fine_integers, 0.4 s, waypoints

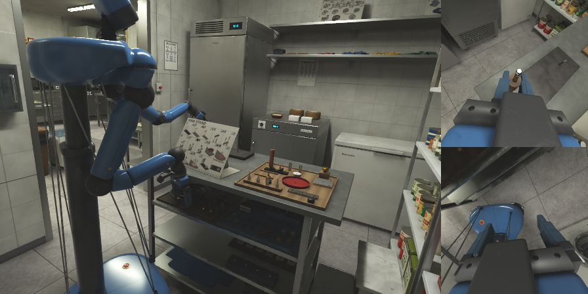R 269 -215 828, 15 0 -99, 8 -100 1, 94. L 810 413 1040, 73 -30 -62, -38 -92 0, 24. Base. Camera -223 -1184 1383, 56 78 -26, 82 -57 5
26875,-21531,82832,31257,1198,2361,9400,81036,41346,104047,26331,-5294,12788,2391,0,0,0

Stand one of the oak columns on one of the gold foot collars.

26869,-21518,82833,31258,1198,2362,9400,81066,41361,99922,26338,-5289,12804,62,-4,10,4
